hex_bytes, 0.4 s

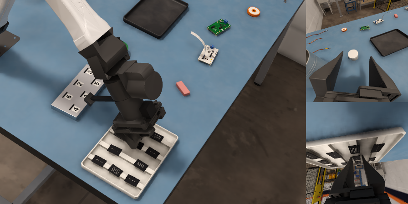R 91 900 628, 50 83 -25, 44 0 90, 27. L 188 812 1334, 61 45 -66, -79 29 -54, 75. Camera 919, 11 76 64, 99 -15 0

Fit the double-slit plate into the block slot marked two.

7FA8027FE7F47D3803ABE800800800800800800000
